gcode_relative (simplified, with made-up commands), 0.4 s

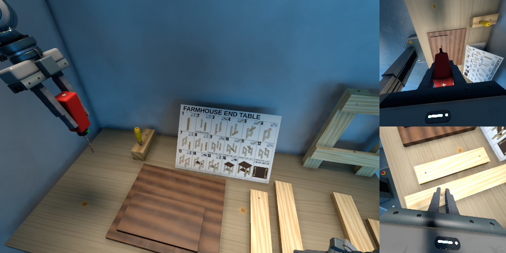R 396 -306 70, 25 43 -87, 87 -50 0, 15. L 470 393 509, 0 -31 -95, 100 0 0, 42. Base. Head 11 40. Camera 138 17 819, 75 15 -65, 19 -98 0

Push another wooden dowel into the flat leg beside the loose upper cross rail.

T1 G91 G1 X0.1 Y-0.1 Z0.0 A0.0 B0.0 C0.0 S0.2
T2 G91 G1 X0.0 Y0.0 Z0.0 A0.0 B0.0 C0.0 S31.6
